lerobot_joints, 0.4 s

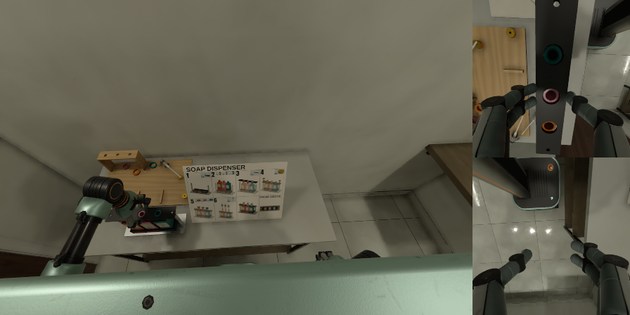R joints -58 31 134 17 -72 22, 129 -303 958, 0 0 -100, 100 0 0, 59, tips 0 -39 145, 12 38 146, -12 38 146. L joints -13 30 111 29 -95 10, 358 354 979, 2 0 -100, -100 0 -2, 42, tips 0 30 145, 12 -29 146, -12 -29 147. Torso joints 935. Base. Camera 122 -3 1685, 56 -3 -83, -5 -100 0
{"right_j1.pos": -58.0, "right_j2.pos": 31.4, "right_j3.pos": 133.7, "right_j4.pos": 16.6, "right_j5.pos": -72.4, "right_j6.pos": 22.2, "right_grip.pos": 47, "right_thumb_x.pos": 0.0, "right_thumb_y.pos": -38.7, "right_thumb_z.pos": 145.4, "right_index_x.pos": 11.5, "right_index_y.pos": 37.9, "right_index_z.pos": 146.4, "right_middle_x.pos": -11.5, "right_middle_y.pos": 37.9, "right_middle_z.pos": 146.4, "left_j1.pos": -12.6, "left_j2.pos": 29.7, "left_j3.pos": 111.3, "left_j4.pos": 28.8, "left_j5.pos": -94.7, "left_j6.pos": 10.4, "left_grip.pos": 33, "left_thumb_x.pos": 0.0, "left_thumb_y.pos": 29.9, "left_thumb_z.pos": 145.4, "left_index_x.pos": 11.5, "left_index_y.pos": -29.4, "left_index_z.pos": 146.4, "left_middle_x.pos": -11.5, "left_middle_y.pos": -29.4, "left_middle_z.pos": 146.6, "t1.pos": 935.1, "forward.pos": 0.0, "left.pos": 0.0, "turn_left.pos": 0.0}

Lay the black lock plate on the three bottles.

{"right_j1.pos": -58.0, "right_j2.pos": 31.4, "right_j3.pos": 133.7, "right_j4.pos": 16.6, "right_j5.pos": -72.4, "right_j6.pos": 22.2, "right_grip.pos": 48, "right_thumb_x.pos": 0.0, "right_thumb_y.pos": -39.0, "right_thumb_z.pos": 145.4, "right_index_x.pos": 11.5, "right_index_y.pos": 39.0, "right_index_z.pos": 146.6, "right_middle_x.pos": -11.5, "right_middle_y.pos": 39.0, "right_middle_z.pos": 146.6, "left_j1.pos": -12.4, "left_j2.pos": 29.8, "left_j3.pos": 110.9, "left_j4.pos": 28.9, "left_j5.pos": -94.6, "left_j6.pos": 10.3, "left_grip.pos": 22, "left_thumb_x.pos": 0.0, "left_thumb_y.pos": 10.1, "left_thumb_z.pos": 139.4, "left_index_x.pos": 11.5, "left_index_y.pos": -14.2, "left_index_z.pos": 143.3, "left_middle_x.pos": -11.5, "left_middle_y.pos": -13.1, "left_middle_z.pos": 142.7, "t1.pos": 935.1, "forward.pos": 0.1, "left.pos": 0.0, "turn_left.pos": 0.0}
